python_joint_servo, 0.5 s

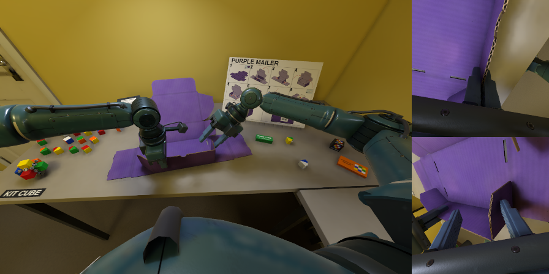R joints 72 51 -76 103 107 -63 43, 460 -110 78, 0 63 -77, 1 -77 -63, 60. L joints 94 26 -101 105 91 -80 -12, 417 63 50, 1 0 -100, -100 1 -1, 3. Torso joints 292. Base. Head -13 43. Camera 109 -18 445, 71 -16 -69, -22 -98 0
right.servo_j([1.263, 0.891, -1.324, 1.790, 1.860, -1.105, 0.754])
right.gripper.move(0.060)
left.servo_j([1.649, 0.460, -1.757, 1.833, 1.596, -1.403, -0.218])
left.gripper.move(0.003)
torso.move(0.292)
base.move(0.000, 0.000, 0.000)
head.move(-0.220, 0.759)

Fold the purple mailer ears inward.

right.servo_j([1.430, 0.808, -1.410, 1.717, 1.749, -1.310, 0.865])
left.servo_j([1.640, 0.457, -1.765, 1.827, 1.591, -1.399, -0.225])
left.gripper.move(0.000)
